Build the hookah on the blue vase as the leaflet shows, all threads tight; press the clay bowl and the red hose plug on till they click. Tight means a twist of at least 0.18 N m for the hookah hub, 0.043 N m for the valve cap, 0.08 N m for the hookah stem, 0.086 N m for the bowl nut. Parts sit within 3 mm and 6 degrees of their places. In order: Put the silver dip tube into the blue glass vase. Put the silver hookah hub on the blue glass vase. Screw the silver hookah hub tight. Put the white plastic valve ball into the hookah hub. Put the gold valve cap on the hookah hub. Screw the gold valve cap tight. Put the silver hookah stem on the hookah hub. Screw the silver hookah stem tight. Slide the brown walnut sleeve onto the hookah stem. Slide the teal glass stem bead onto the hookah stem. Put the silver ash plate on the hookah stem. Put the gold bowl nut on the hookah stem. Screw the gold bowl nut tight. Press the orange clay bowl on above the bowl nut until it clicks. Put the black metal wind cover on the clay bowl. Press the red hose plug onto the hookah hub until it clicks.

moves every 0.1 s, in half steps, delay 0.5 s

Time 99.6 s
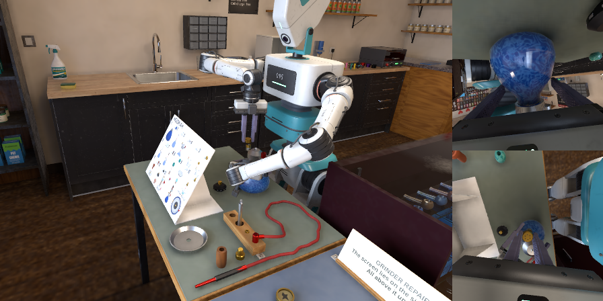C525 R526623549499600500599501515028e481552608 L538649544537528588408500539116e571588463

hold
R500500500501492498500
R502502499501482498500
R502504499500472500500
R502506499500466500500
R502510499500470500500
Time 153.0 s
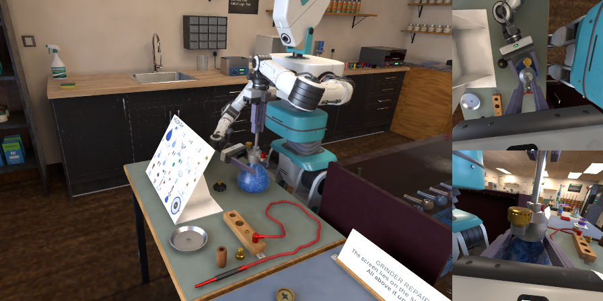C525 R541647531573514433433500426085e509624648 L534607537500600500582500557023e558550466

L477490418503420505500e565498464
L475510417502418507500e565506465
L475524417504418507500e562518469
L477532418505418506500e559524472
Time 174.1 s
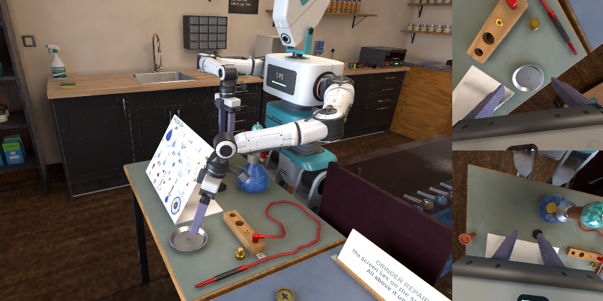C525 R503620550500600500552500415056e477554620 L481650446472596502487498401128e574570456

L500500500500500500500
L500500500
hold
hold
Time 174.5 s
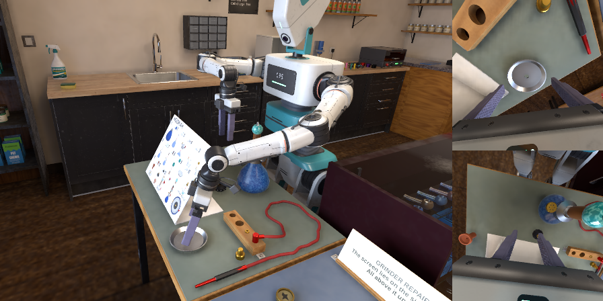C525 R503620550500600500552500415056e477554620 L474659447469595501495500400128e566576461

hold
L502512501
L502526501
L502536501
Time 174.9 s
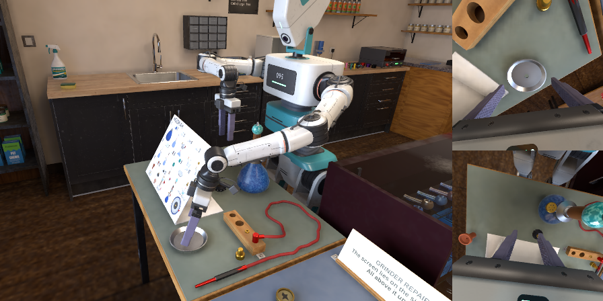C525 R503620550500600500552500415056e477554620 L474659447469595501495500400128e566576462

L500538500
L500532500
L499526502
L500512500
L500504500
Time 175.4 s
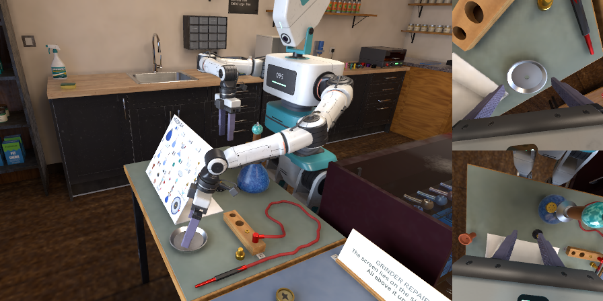C525 R503620550500600500552500415056e477554620 L474662447469595501495500400128e566578462

hold
L500500500500500500487
hold
hold
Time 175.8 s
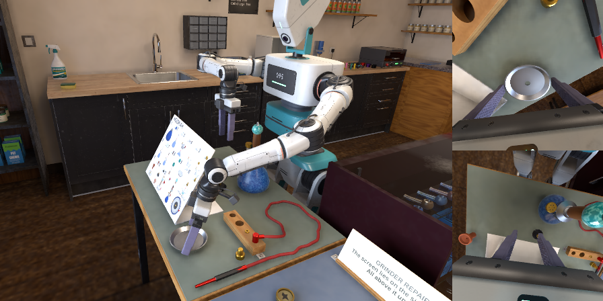C525 R503620550500600500552500415056e477554620 L474669447469595502495500400128e564582464

hold
hold
hold
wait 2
R488500507500504500500 L502486501
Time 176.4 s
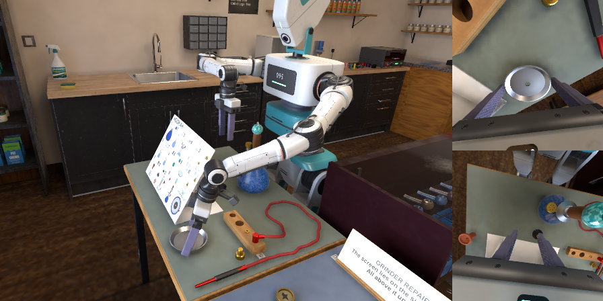C525 R503620550500600500552500415056e477554620 L474670447469595501495500400128e564582464

R471500514500510500500 L503468503
R453500525500518500500 L514448508498506499500
R439500534500524500500 L530436519499514498500
R425500542500528500500 L546428527499520496500
R417500546500530500500 L557422534499526496500
R423500541500528500500 L563422540499528496500
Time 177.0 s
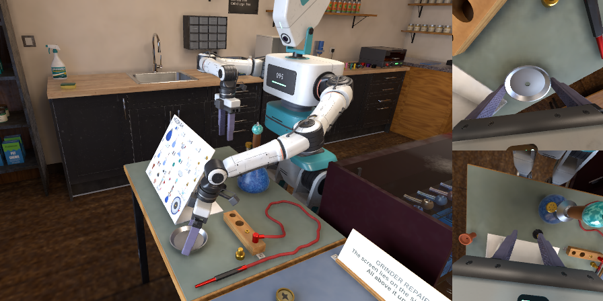C525 R502620550500600500552500414056e477554621 L474669447469595501495500400123e564581464

R435500535500524500500 L565422541500530494500
R454500526499518502500 L565422541502530494500
R470500516501512502500 L565422541501530496500
R486498506 L566424543501530496500e552466487
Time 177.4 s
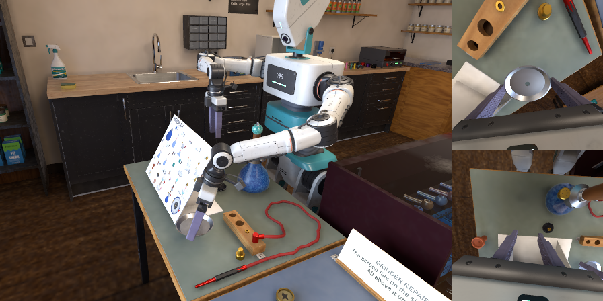C525 R489620557500600500536500407056e476555631 L480656451470595503486498401123e573574457

L566424543501530496500
R500500500 L563424546501532496500
L561424552501532496500
L557426559501532496500
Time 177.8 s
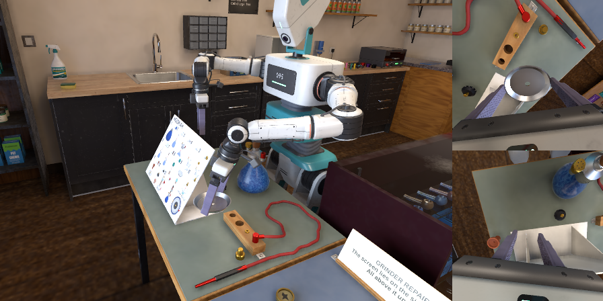C525 R475620565501600499518499402056e476556641 L494639459474596507465498406123e586566452

L554426564503534497500
L550430570503534497500
L544434576502532499500
L537438584504532499500
